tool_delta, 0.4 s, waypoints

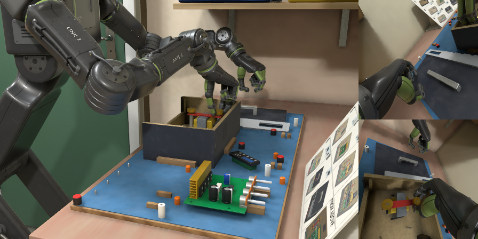R 109 298 1083, 0 100 0, 80 0 60, 21, tips 13 29 124, 25 64 127, 6 64 125, -10 40 63, -21 39 57. L 245 304 1308, 11 98 -13, -67 17 72, 11, tips 18 -28 106, 18 -66 108, 6 -43 74, -10 -40 66, -22 -39 60. Base. Camera 390, 0 29 96, 100 1 0

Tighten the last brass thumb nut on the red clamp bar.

R499500500500500418512t501496500i499506499m500505500r500500503l500500503 L500499500500500500501t500500500i500501500m500500500r500500500l500500500 B500500500
